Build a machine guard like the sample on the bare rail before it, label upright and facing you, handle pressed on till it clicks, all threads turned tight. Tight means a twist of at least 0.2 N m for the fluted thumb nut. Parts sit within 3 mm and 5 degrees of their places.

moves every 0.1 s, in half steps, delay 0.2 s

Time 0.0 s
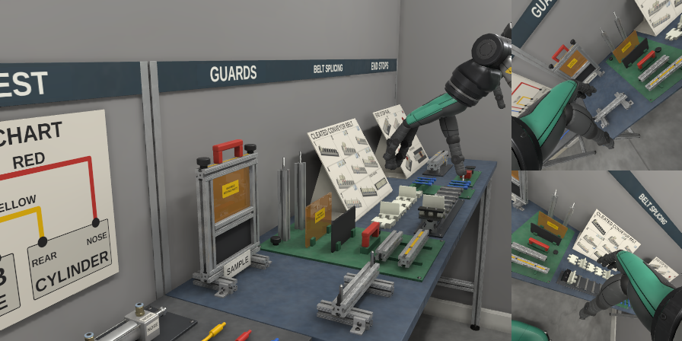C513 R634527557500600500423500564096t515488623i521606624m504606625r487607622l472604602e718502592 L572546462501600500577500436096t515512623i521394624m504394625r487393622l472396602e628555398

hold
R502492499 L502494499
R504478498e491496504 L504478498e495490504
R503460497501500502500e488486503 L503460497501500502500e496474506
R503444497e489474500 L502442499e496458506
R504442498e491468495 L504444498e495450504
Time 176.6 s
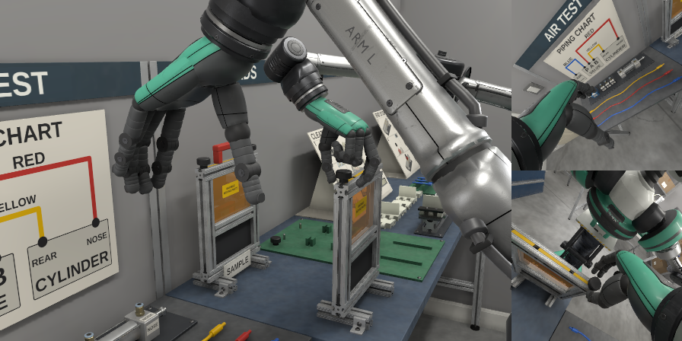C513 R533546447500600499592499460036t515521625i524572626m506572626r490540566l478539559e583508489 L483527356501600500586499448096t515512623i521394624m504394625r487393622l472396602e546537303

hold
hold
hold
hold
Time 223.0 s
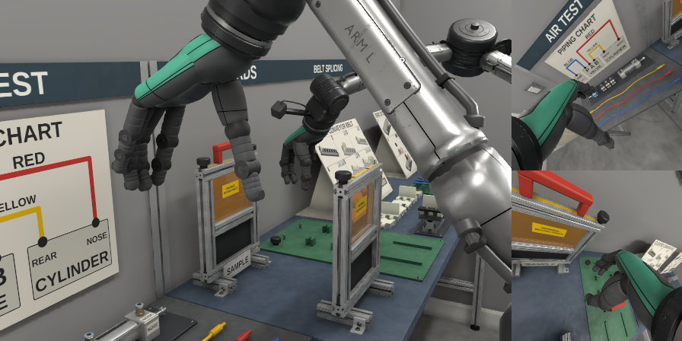C513 R517564509500600500456500590048t515515625i524578626m506578626r490540566l479539559e608494509 L483526356501600500586499448096t515512623i521394624m504394625r487393622l472396602e545538303

R480536579499460502500
R480536579499458502500
R479534578499458502500
R478536575499458502500
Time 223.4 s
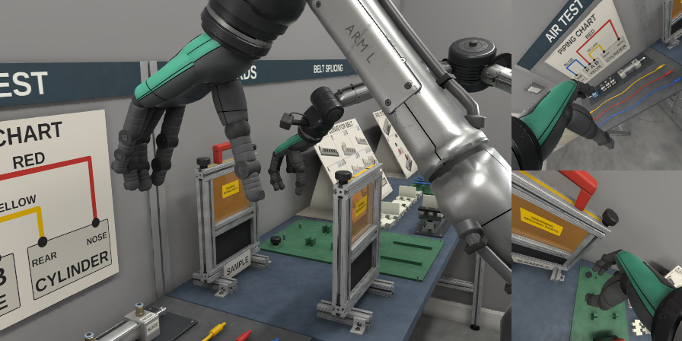C513 R513571524500600500432500573048t515515625i524578626m506578626r490540566l479539559e612503517 L483526356501600500586499448096t515512623i521394624m504394625r487393622l472396602e545538303

R480538573500460500500
R482544565499460502500
R485550554500458503500
R489560540500458503500
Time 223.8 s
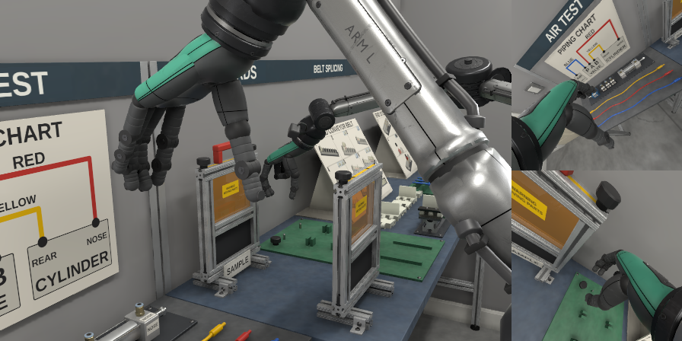C513 R509578539501600500414501551048t515515625i524578626m506578626r490540566l479539559e613513521 L483526356501600500586499448096t515512623i521394624m504394625r487393622l472396602e545538303

R493566525499460502500
R497568510500466500500
R497564503500472500500
R498554499502484501500
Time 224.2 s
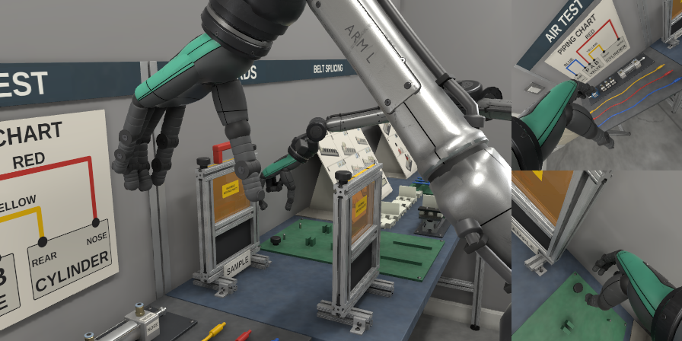C513 R506590548500600500403500525048t515515625i524578626m506578626r490540566l479539559e609526520 L483526356501600500586499448096t515512623i521394624m504394625r487393622l472396602e545538303

R500542500
R500522500
hold
hold
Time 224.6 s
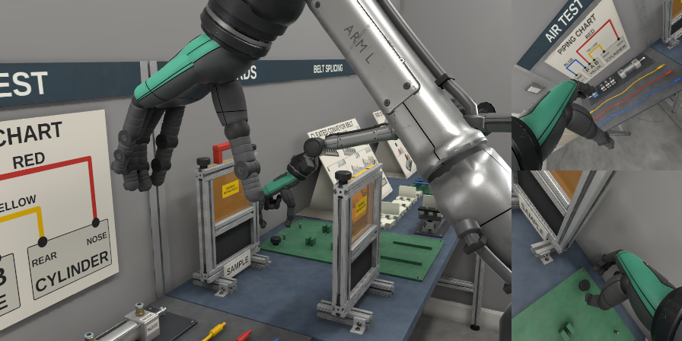C513 R506601549500600500401500512048t515515625i524578626m506578626r490540566l479539559e607534518 L483526356501600500586499448096t515512623i521394624m504394625r487393622l472396602e545538303

hold
hold
R500504500498494499500t500504500i500497500m500497500
R501510498497490500500t500506499m500497499
R500526497t501516497i499493499m500493498r500501498l500501498
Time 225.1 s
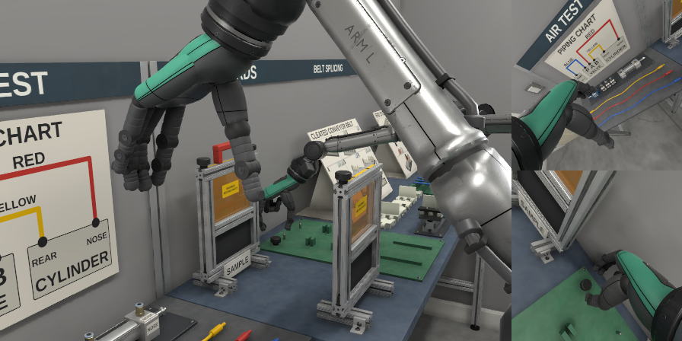C513 R506602549500600500401500512048t515515625i524578626m506578626r490540566l479539559e607535518 L483526356501600500586499448096t515512623i521394624m504394625r487393622l472396602e545538303

R500536500t500502500i500498500m500499500r500501500l501500500
R500538500498498499500t501508499i500494499m500495499r500500499l501500499e484516488
R500530500t500493501i500501500m500501501r500500501l500500501e487512487
R500516500
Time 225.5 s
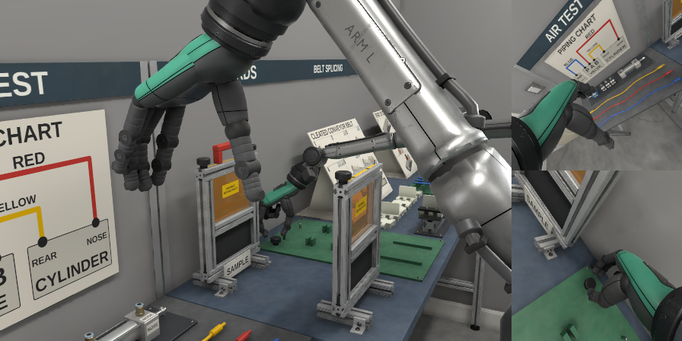C513 R506608548500600499400500508033t515525623i523573625m506574625r490541565l479539559e605538517 L483526356501600500586499448096t515512623i521394624m504394625r487393622l472396602e545538303

hold
hold
hold
hold
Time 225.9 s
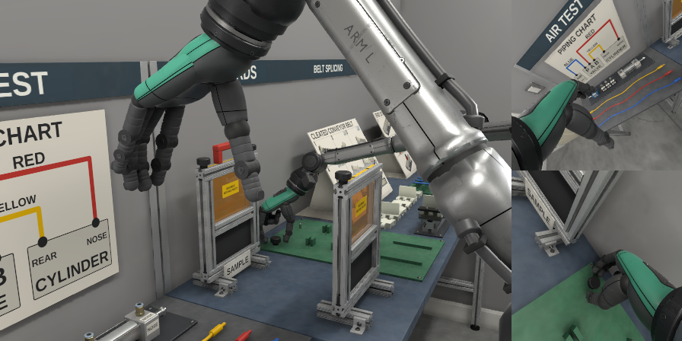C513 R506611548500600498400501507039t515520624i523574625m506574625r490541566l478539559e603540515 L483526356501600500586499448096t515512623i521394624m504394625r487393622l472396602e545538303

Rt500505500i500496500m500495500
R500500500
Ri500496500m500495500
Rt500503500i500496500m500495500
Rt500503500i500496500m500495500
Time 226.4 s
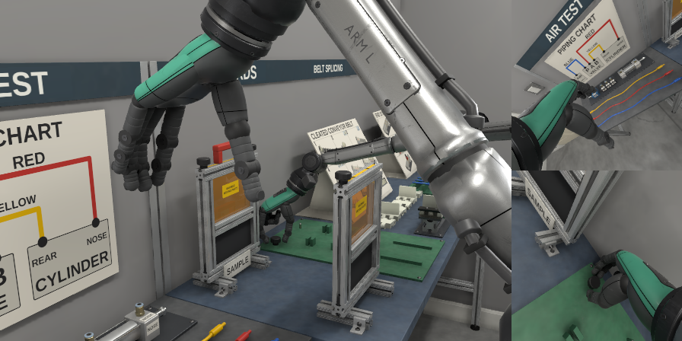C513 R506611548500600499400501507031t515524624i523570625m506570625r490541566l478539559e603540515 L483526356501600500586499448096t515512623i521394624m504394625r487393622l472396602e545538303

Rt500503500i500496500m500495500
Rt500503500i500496500m500495500
Rt500503500i500496500m500495500
Rt499499500i500496500m500500499
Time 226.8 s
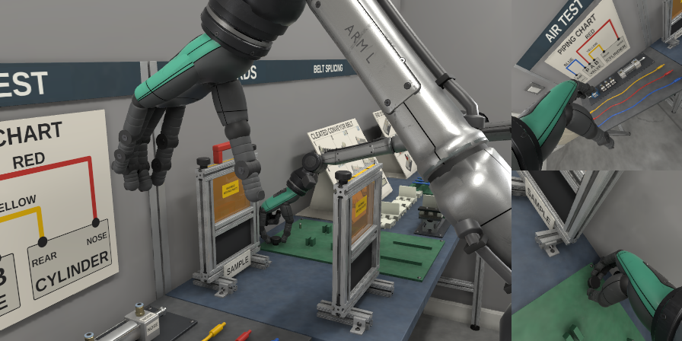C513 R506611548500600498400501507023t515526624i523565625m506564625r490541566l478539559e603540515 L483526356501600500586499448096t515512623i521394624m504394625r487393622l472396602e545538303

Rt500502500i501500500m500499499
Rt500507498i500499499m500497498r500500499l501500499
Rt501512497i499498499m500495498r500500497l501500497
R500490500t501510498i499497499
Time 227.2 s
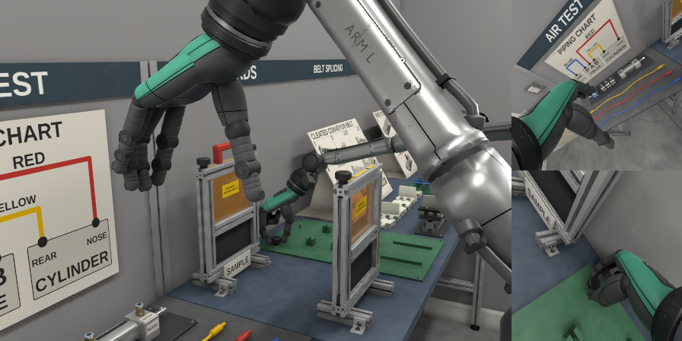C513 R506611548500600498400501507022t515526624i524563625m506563625r490541566l478539559e603540515 L483526356501600500586499448096t515512623i521394624m504394625r487393622l472396602e545538303

R500474500i499496499m500494498r500500497l501500497
R500456500502496501500r500500497
R501446498502486501500i500495499l500500498
R507440495500476500500t500510498r500500497l500500498
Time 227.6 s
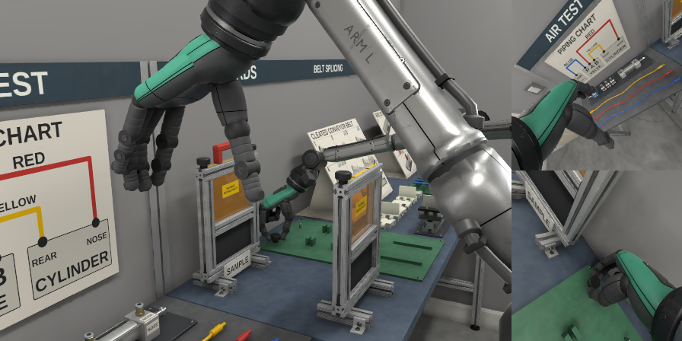C513 R506608548500600499400501507020t516528624i523564625m506562625r490540562l479539556e604539516 L483526356501600500586499448096t515512623i521394624m504394625r487393622l472396602e545538303

R513434484500468500500l500500498
R523436472500464500500i499496499r499501497l500501498
R533442459500460500500t501511497l500501498
R540446453500460500500e543472527
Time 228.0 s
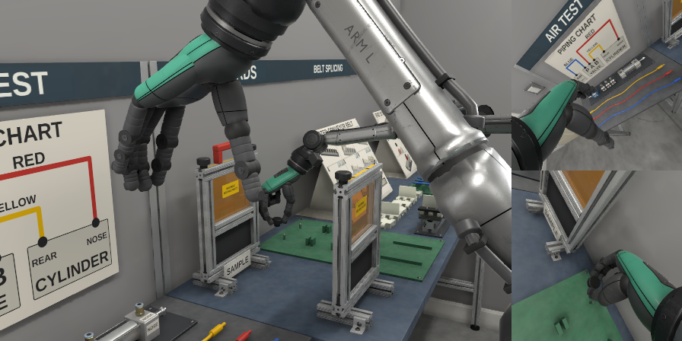C513 R507596546500600500401500490020t515528624i524563625m506562625r491540559l479539553e606535518 L483526356501600500586499448096t515512623i521394624m504394625r487393622l472396602e545538303

R543450450500460500500r500501498l500501499
R543450450500460500500
R541450448498460499500
R541450448498460499500r500502499
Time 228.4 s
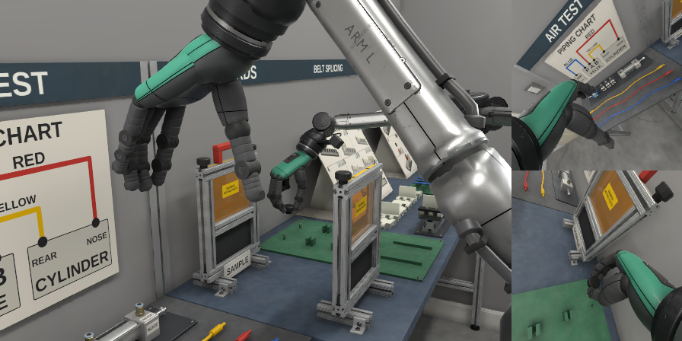C513 R515585537500600501407500463020t516528624i524563625m506562625r490542557l478541551e615530523 L483526356501600500586499448096t515512623i521394624m504394625r487393622l472396602e545538303

R541450448498460499500
R541450448500460500500
R543450447498460499500e519478505
R543450447498460499500
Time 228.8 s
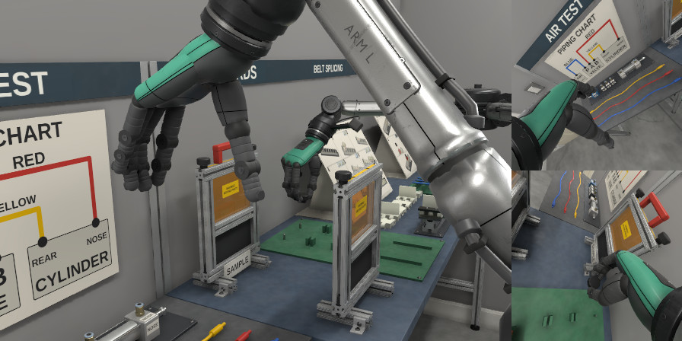C513 R523575527500600501420500439020t516528624i524563625m506562625r490543556l478541551e621527526 L483526356501600500586499448096t515512623i521394624m504394625r487393622l472396602e545538303

R540448447498460499500
R541452448498460499500
R541450448500460497500
R541450448500460497500
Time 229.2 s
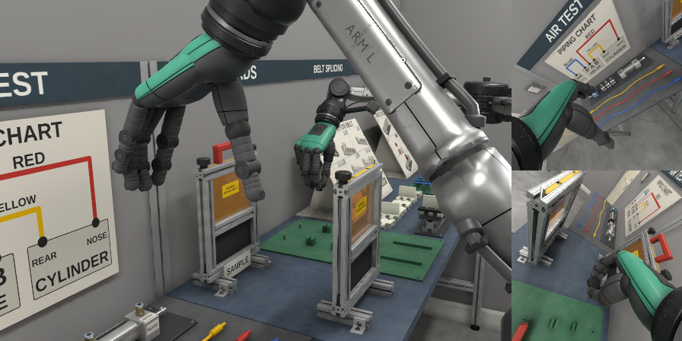C513 R531565517499600501440500420020t516528624i524563625m506562625r490543556l478541551e625523527 L483526356501600500586499448096t515512623i521394624m504394625r487393622l472396602e545538303

R540450447498460499500
R541450448498460499500e501478498
R543450447500460500500e501478498
R541450448501460498500
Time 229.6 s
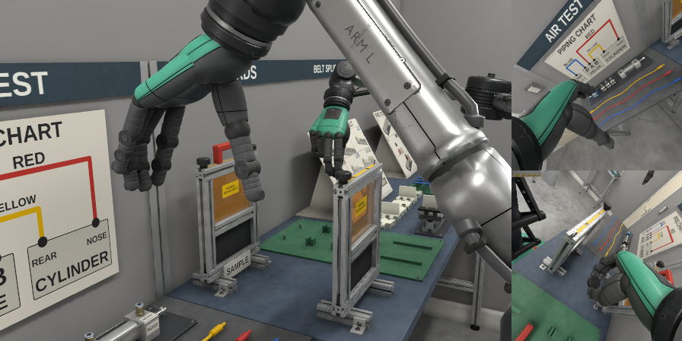C513 R539555506499600500464500407020t516528624i524563625m506562625r490543556l478541551e626521527 L483526356501600500586499448096t515512623i521394624m504394625r487393622l472396602e545538303

R541448448498460499500
R540450450498460499500
R540452450498462499500
R535460453500464497500
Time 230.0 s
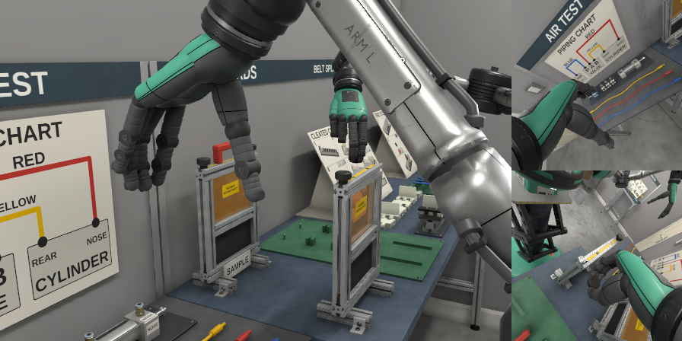C513 R548545496499600500491500400020t516528624i524563625m506562625r490543556l478541551e626517527 L483526356501600500586499448096t515512623i521394624m504394625r487393622l472396602e545538303

R527472463500470497500
R519494477498478499500
R509514489500486500500e497502500
R504522498500492500500e502502501
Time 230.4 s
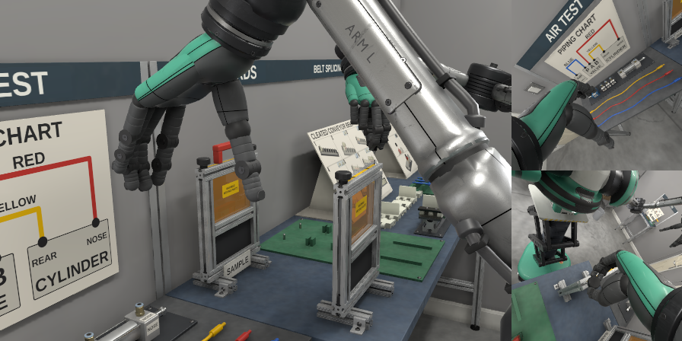C513 R554538488500600500514501401020t516528624i524563625m506562625r490543556l478541551e624515526 L483526356501600500586499448096t515512623i521394624m504394625r487393622l472396602e545538303

hold
R500504500
hold
hold
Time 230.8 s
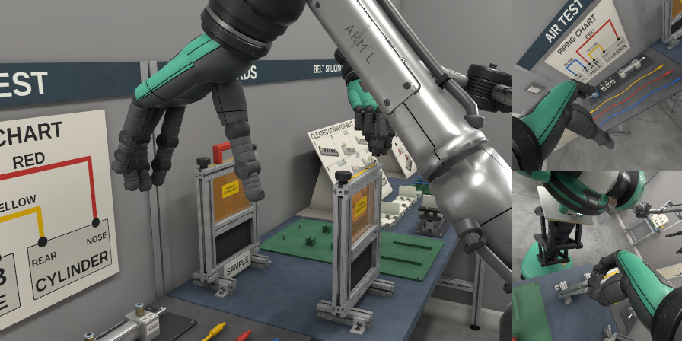C513 R555541487499600500519500402020t516528624i524563625m506562625r490543556l478541551e624515526 L483526356501600500586499448096t515512623i521394624m504394625r487393622l472396602e545538303

R497502500501500496500
R497502500502500494500
R497504500505500494500
R498504499505500494500
R498508499
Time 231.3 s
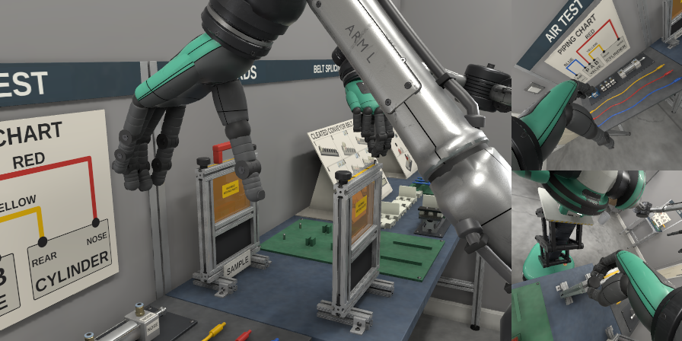C513 R555542487502600501519501402020t516528624i524563625m506562625r490543556l478541551e623515525 L483526356501600500586499448096t515512623i521394624m504394625r487393622l472396602e545538303

R498510499503500497500
R500512500
R500510500
R500506500
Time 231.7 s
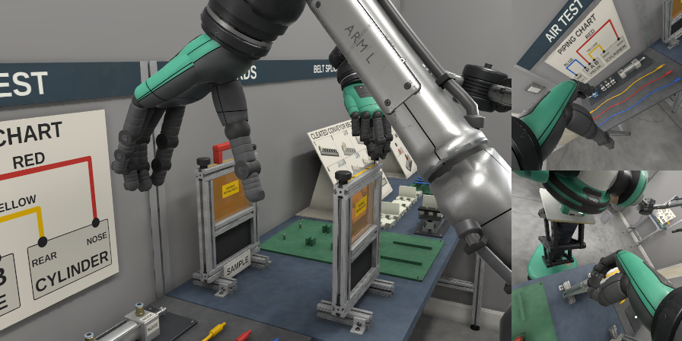C513 R554544487505600504519503402020t516528624i524564625m506562625r490543556l478541551e621515525 L483526356501600500586499448096t515512623i521394624m504394625r487393622l472396602e545538303

hold
R500502500
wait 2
R500502500500520500500
R500502500502544501500
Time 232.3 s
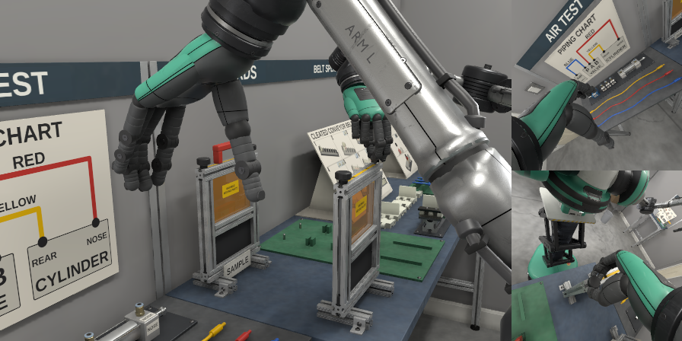C513 R554545487505600504520503402019t516528624i524564625m506562625r490543556l478541551e621516525 L483526356501600500586499448096t515512623i521394624m504394625r487393622l472396602e545538303

R502502501505574504500e567496515
R502502501506596505500
R502502501506610505500
R502502501506612505500
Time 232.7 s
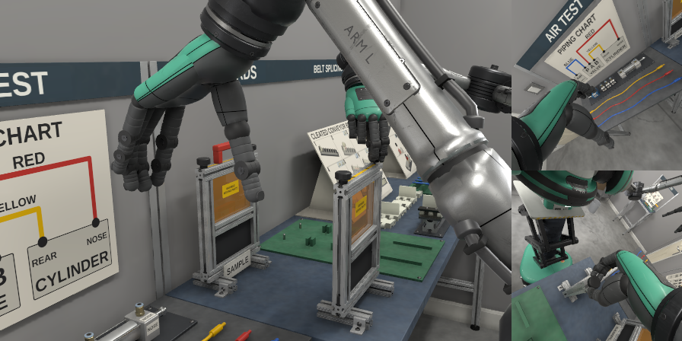C513 R554545487506600504493504400019t515528624i524563625m506562625r490543556l478541551e628516527 L483526356501600500586499448096t515512623i521394624m504394625r487393622l472396602e545538303

R500502500505612507500t503510498l500501500e578488501
R500502500505612507500
R500502500506614505500
R500502500506614505500
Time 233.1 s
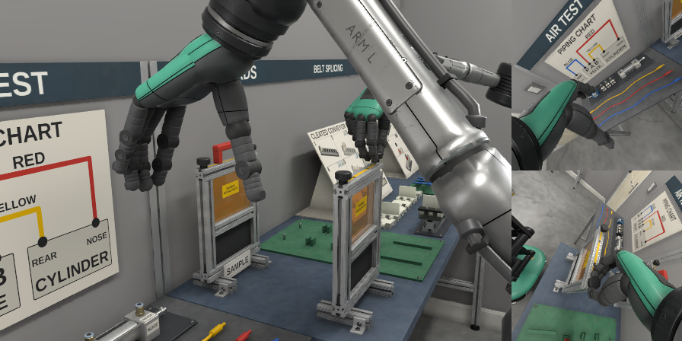C513 R554545487506600504427507432019t515528624i524563625m506562625r490543556l478542551e644514529 L483526356501600500586499448096t515512623i521394624m504394625r487393622l472396602e545538303

R500502500506614505500
R500502500506612505500e469458491
R498502499508612506500
R498502499509612505500
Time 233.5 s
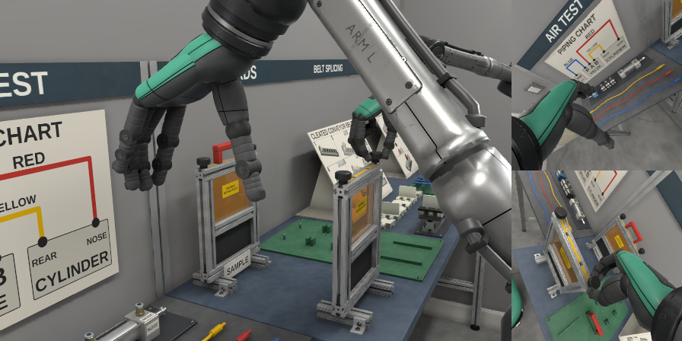C513 R555545487506600503400506502020t516528624i524563625m506561625r490543556l478542551e648511528 L483526356501600500586499448096t515512623i521394624m504394625r487393622l472396602e545538303

R498502499507614503500e410440469
R498502499507614503500
R498500499507612503500e415418437
R498502499507612503500e428398414
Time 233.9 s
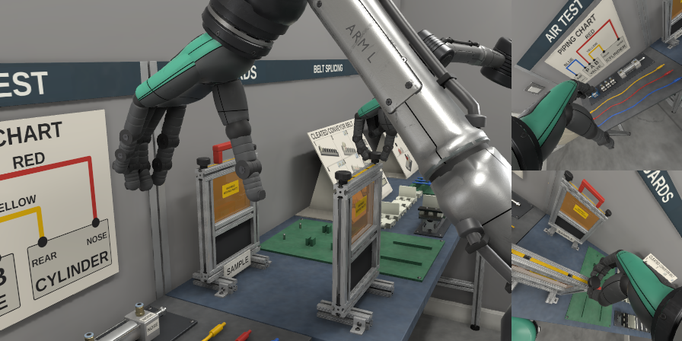C513 R555545487505600503429502571020t516528624i524563625m506562625r490543556l478542551e635500524 L483526356501600500586499448096t515512623i521394624m504394625r487393622l472396602e545538303

R500500500507614503500e441388394
R503500500509614502500e442418397
R500500500507614503500e443446408
R499500502507612503500e446470423
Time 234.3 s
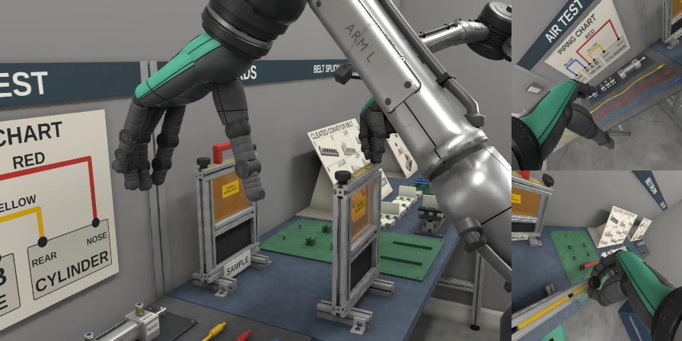C513 R554545487505600502498498600019t516528624i524563625m506562625r490543556l478542551e621482509 L483526356501600500586499448096t515512623i521394624m504394625r487393622l472396602e545538303

R499500502507612503500e452484438
R499500502507608503500
R500500500505592504500e470494458
R502500501503568503500e482476437
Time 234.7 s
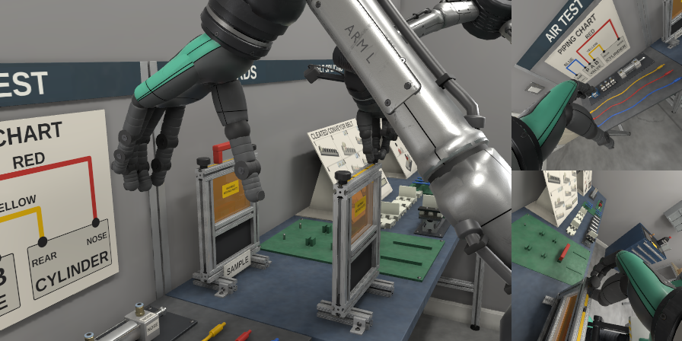C513 R555545487505600503569494572019t516528624i524564625m506562625r490543556l478542551e610475493 L483526356501600500586499448096t515512623i521394624m504394625r487393622l472396602e545538303

R502498501502538501500e492474443
R501498498502516501500
hold
hold
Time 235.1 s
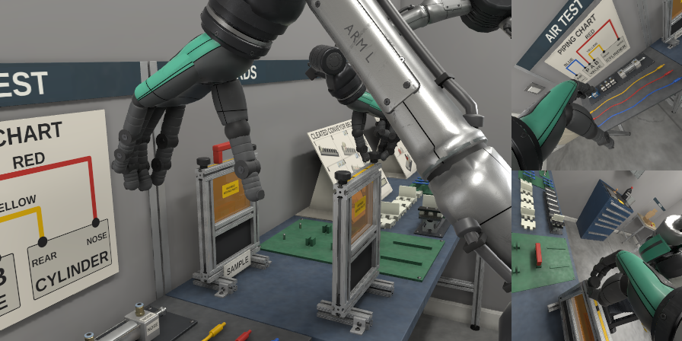C513 R554545487505600504595494530019t516528624i524564625m506562625r490543556l478542551e606472483 L483526356501600500586499448096t515512623i521394624m504394625r487393622l472396602e545538303

R500500503498498499500t500507498m500496499
R500500500498496499500t500502500i500499500m500499500
R500500500498490499500t500499500i500501500m500501500
R500500500500480500500t500499500i500501500m500501500e506502512
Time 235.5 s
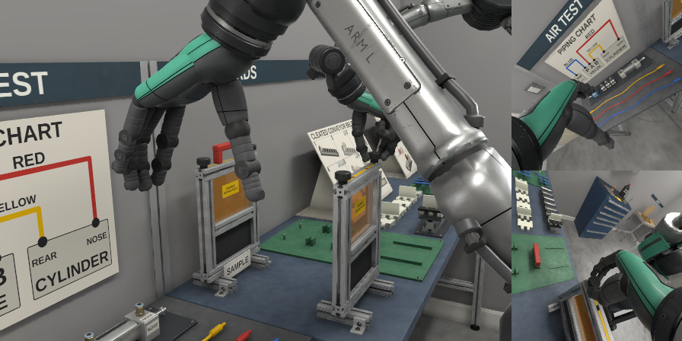C513 R555545487505600504596494529019t517528624i524564625m506562625r490543556l478542551e606472482 L483526356501600500586499448096t515512623i521394624m504394625r487393622l472396602e545538303

R500500500498460499500t500498500i500502500m500502500e511510534
R502500501497440498500t500498500i500502500m500503500e517510542
R500500503495414496500t500495500i500506500m500508500r500499501l500499501
R500500500495396496500t499496500m500508500r500499502l500500503
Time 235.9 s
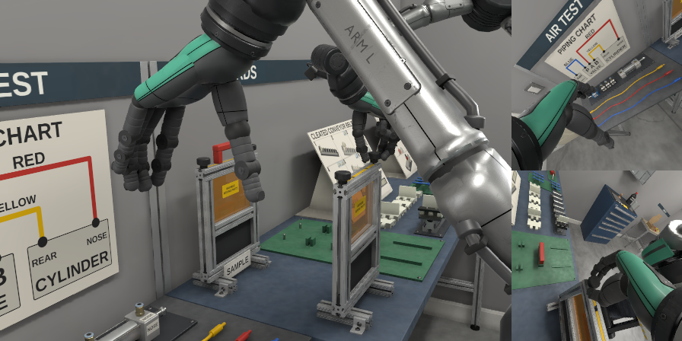C513 R554545487505600504590494542023t517526624i524566626m506563626r490543556l478542551e607472485 L483526356501600500586499448096t515512623i521394624m504394625r487393622l472396602e545538303

R501498498495386496500m500505500r500498506l500499504
R501498498494384495500r500499504l501498506
R502500501494384495500r500498506e573516569
R502500501494384495500t499500500r500499505l500500502e576540587
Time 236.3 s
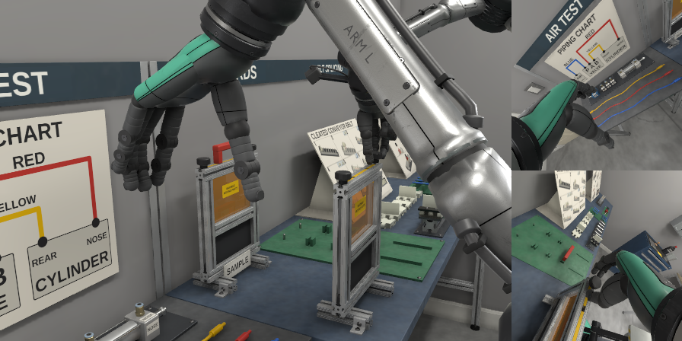C513 R554545487505600504545494589034t516522624i524572626m506572626r490542558l478542554e615471492 L483526356501600500586499448096t515512623i521394624m504394625r487393622l472396602e545538303

R500500503494384495500r500499503l500500502
R500500503494384495500r500500502
R500500500494384495500
R501500498493384497500l501499501
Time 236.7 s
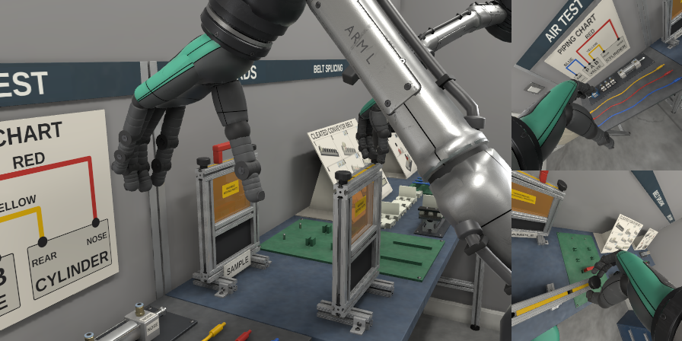C513 R554545487506600503466499594035t515522624i524572626m506572626r490540565l478540558e630477507 L483526356501600500586499448096t515512623i521394624m504394625r487393622l472396602e545538303

R502500501493384497500
R502502501494384495500e566578540
R500502503492386494500
R499500502492388494500
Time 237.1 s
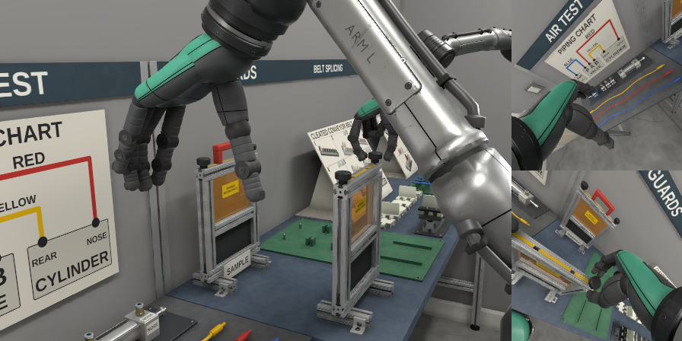C513 R555545487505600504409503541035t515522624i524572626m506572626r490540566l479539560e647493521 L483526356501600500586499448096t515512623i521394624m504394625r487393622l472396602e545538303

R497500500491388495500e495540516
R498500499491388495500
R498500499491386495500
R500500500492384494500e429506502
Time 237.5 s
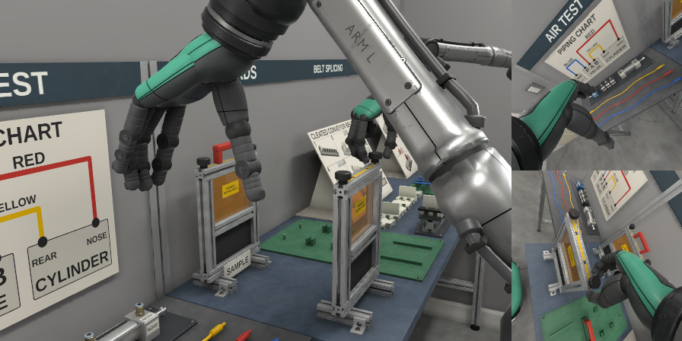C513 R555545487505600505407507465035t515522624i524572626m506572626r490540566l479539560e652504526 L483526356501600500586499448096t515512623i521394624m504394625r487393622l472396602e545538303

R498500499492382494500
R498500499492382494500e403500489
R498500499492382494500
R500500500494382495500e396498473
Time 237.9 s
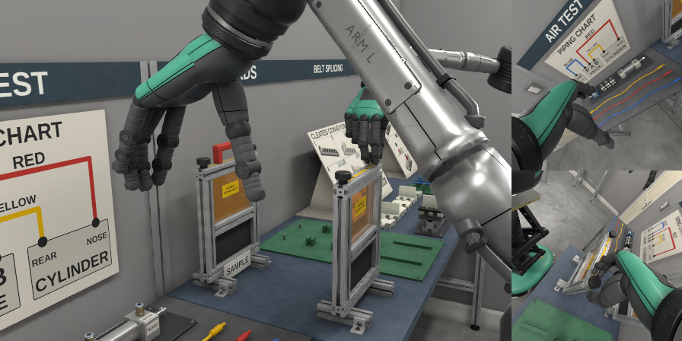C513 R555545487505600504459506409035t515522624i524572626m506572626r490540566l479539560e639506526 L483526357501600500586499448096t515512623i521394624m504394625r487393622l472396602e545538303

R500500500494382495500e401492464
R498498499494384495500
R500500497495390493500e422478453
R500500497497398495500e442428435
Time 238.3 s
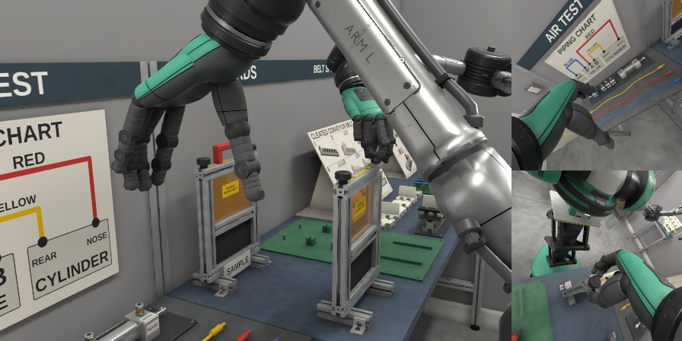C513 R555545487504600503538501407035t515522624i524572626m506572626r490540566l479539560e620506522 L483526356501600500586499448096t515512623i521394624m504394625r487393622l472396602e545538303

R500498500498412496500e464396423
R502496501500434497500e478412431
R503498500500456497500e485448452
R502500501498478499500
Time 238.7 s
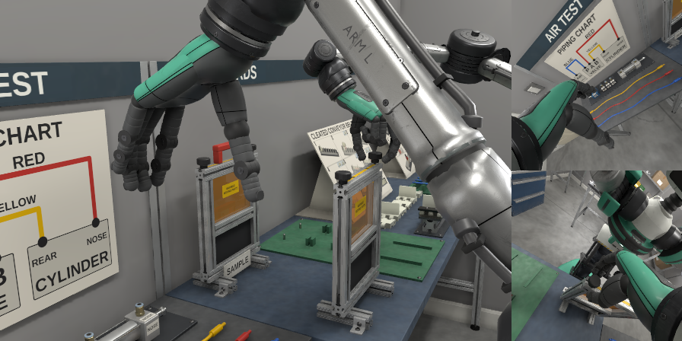C513 R554545487505600503589497454035t515522624i524572626m506572626r490540566l479539560e608495510 L483526357501600500586499448096t515512623i521394624m504394625r487393622l472396602e545538303

hold
hold
hold
hold
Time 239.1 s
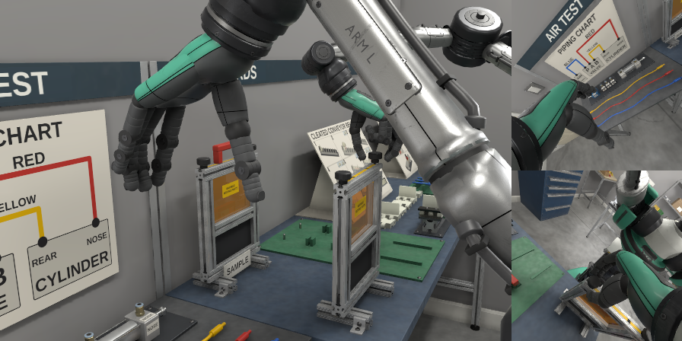C513 R555545487505600503596496473035t515522624i524572626m506572626r490540566l479539560e606488504 L483526356501600500586499448096t515512623i521394624m504394625r487393622l472396602e545538303

R501498498
hold
R501498498
hold
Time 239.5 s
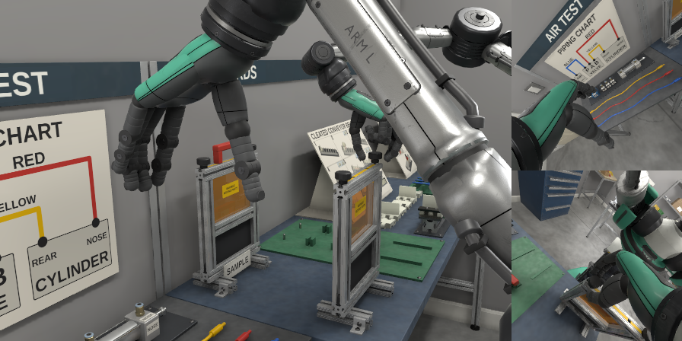C513 R555545487505600503596496472035t515522624i524572626m506572626r490540566l479539560e606488504 L483526356501600500586499448096t515512623i521394624m504394625r487393622l472396602e545538303

hold
Rt500502500i500497500m500498500
Rt500505500i500494500m500494500
R500500500t500505500i500494500
Rt500505500i500494500m500494500
Rt500504500i500494500m500494500
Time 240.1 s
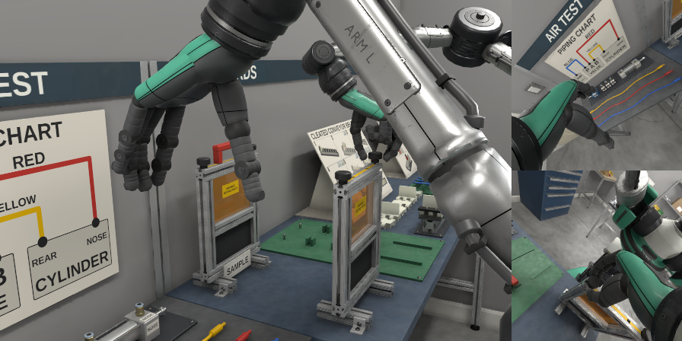C513 R555545487505600503596496472028t515525624i524568626m506568626r490540566l479539560e606488504 L483526356501600500586499448096t515512623i521394624m504394625r487393622l472396602e545538303

Rt500499500i500498500m500494500
Rt500501499i500497499m500499499
Rt500507499i499496499m500499499r500500499l500500499
Rt501511498i499495499m500498499r500500497l500500497
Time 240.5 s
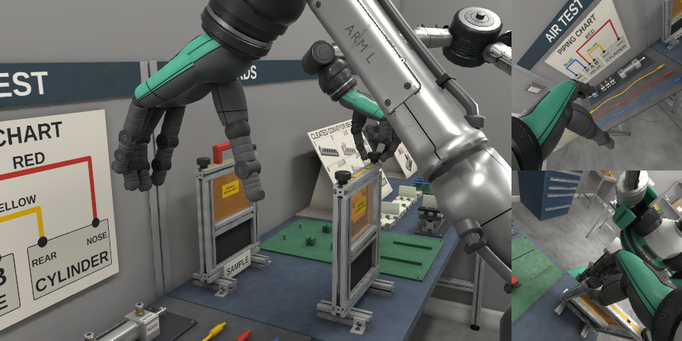C513 R555545487505600503596496472022t515526625i524564626m507562626r490540566l479539560e606488504 L483526356501600500586499448096t515512623i521394624m504394625r487393622l472396602e545538303

Rm500497499l501500497
Rt501510498i499494498m500495498r500500497
R500500500502512501500r500500497l501501497
R500500500502530501500
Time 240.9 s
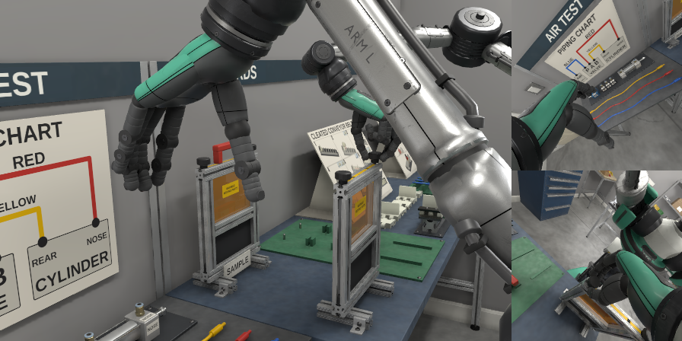C513 R555545487505600503596496472020t515528624i524564626m507563626r490540563l479539557e606488504 L483526356501600500586499448096t515512623i521394624m504394625r487393622l472396602e545538303

R500500500503562503500r500500497l500500498e523518532
R500502500505592504500r500500497l500500498e544534553
R502502501506614505500e563542566
R502502501506620505500r499501498l500501498e581540565
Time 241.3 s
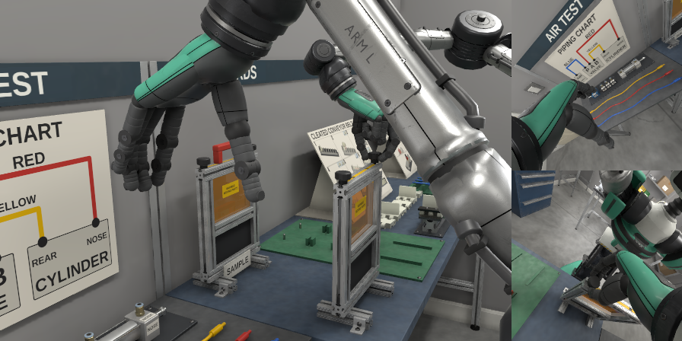C513 R554545486505600504584498446020t514528625i524563626m507562625r491540560l479540554e608489507 L483526356501600500586499448096t515512623i521394624m504394625r487393622l472396602e545538303

R502500501506620505500t502512497i499494499e592542561
R502500501506620505500t503513496i499493498m499495498e597538552
R502500501506620505500r500501499l500501499
R500500500508620506500e609504521
